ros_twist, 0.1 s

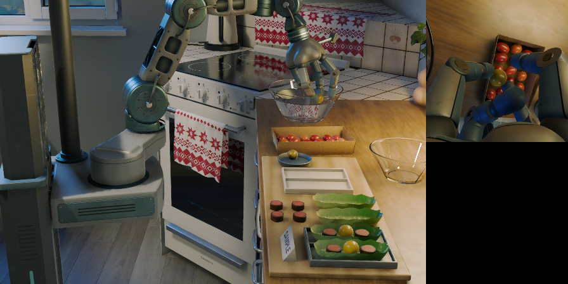R 619 79 129, 28 -21 -94, -62 -78 -1, 23, tips 0 -19 157, 39 0 158, 0 23 159, 23 0 98. Base. Camera 14 -1456 566, 19 92 -33, 98 -20 0

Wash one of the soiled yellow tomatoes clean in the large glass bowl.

twist: {linear: {x: -0.036, y: -0.232, z: -0.050}, angular: {x: -0.03, y: 0.05, z: -0.66}}
gripper: {position: 0.008}
thumb: {thumb_x: 0.000, thumb_y: 0.000, thumb_z: 0.000}
index: {index_x: 0.000, index_y: 0.000, index_z: 0.000}
middle: {middle_x: 0.000, middle_y: 0.000, middle_z: 0.000}
ring: {ring_x: 0.000, ring_y: 0.000, ring_z: 0.000}
cmd_vel: {linear: {x: 0.000, y: 0.000}, angular: {z: 0.00}}
